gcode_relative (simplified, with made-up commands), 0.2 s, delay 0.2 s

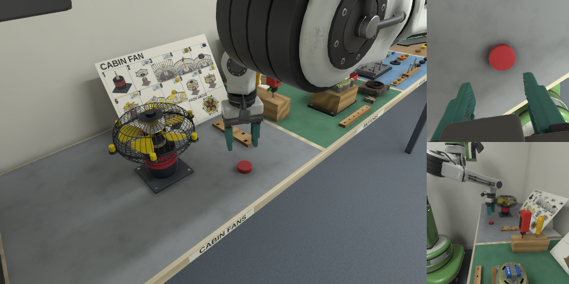R 595 -186 101, -1 1 -100, -49 -87 0, 58. Base. Camera 175 215 531, 65 -48 -59, -63 -78 -7

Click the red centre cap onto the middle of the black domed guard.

G91 G1 X-0.3 Y-0.5 Z-13.1
